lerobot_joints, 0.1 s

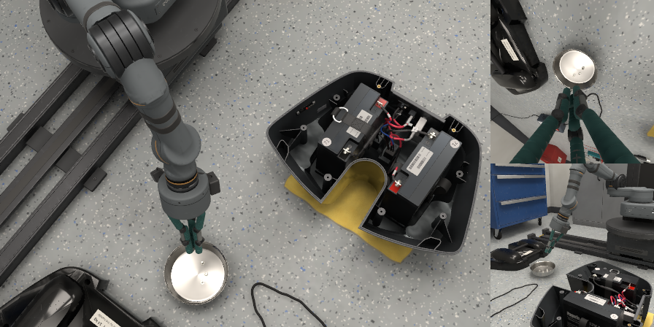R joints 90 -69 58 104 -111 17 45, 481 -392 148, 26 -35 -90, -51 74 -44, 8. Torso joints 124. Camera 842 -547 1529, -26 25 -93, 81 59 -6
{"j1.pos": 89.6, "j2.pos": -68.8, "j3.pos": 57.7, "j4.pos": 104.2, "j5.pos": -110.7, "j6.pos": 16.5, "j7.pos": 44.9, "grip.pos": 6, "t1.pos": 123.9}

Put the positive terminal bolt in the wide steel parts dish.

{"j1.pos": 95.4, "j2.pos": -70.0, "j3.pos": 64.6, "j4.pos": 96.1, "j5.pos": -115.3, "j6.pos": 14.5, "j7.pos": 45.8, "grip.pos": 4, "t1.pos": 123.9}
